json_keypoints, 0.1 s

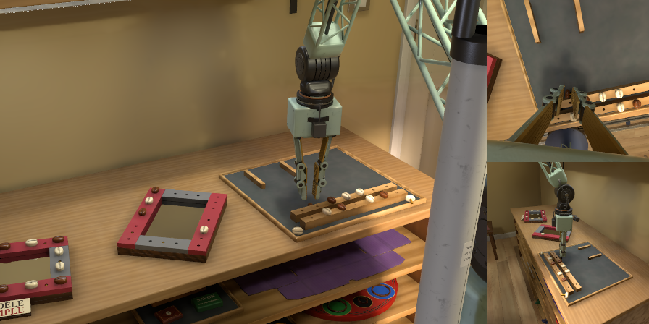R 813 -183 843, 0 0 -100, -34 -94 0, 22. Camera -496 745 1681, 79 -44 -43, -48 -88 1
{"arm": {"points": [813.0, -182.6, 963.4, 819.9, -163.0, 843.4, 805.9, -202.2, 843.4]}}

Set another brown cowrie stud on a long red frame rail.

{"arm": {"points": [813.5, -182.4, 951.7, 820.3, -162.7, 831.7, 806.6, -202.0, 831.7]}}
